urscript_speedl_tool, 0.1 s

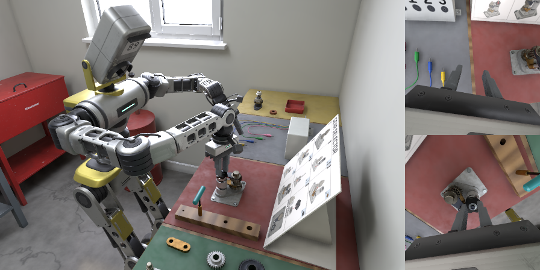R 48 570 752, 0 100 1, -73 0 -68, 23. L 128 575 1001, 44 84 -32, -59 0 -81, 46. Camera 680, -2 50 87, 100 3 0

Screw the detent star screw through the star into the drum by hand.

speedl(in_tool([0.000, 0.000, 0.000, -0.02, -0.01, -2.20]), a=5) # right
rq_move(201) # right
speedl(in_tool([0.000, 0.000, 0.000, 0.00, 0.00, 0.00]), a=5) # left
rq_move(148) # left
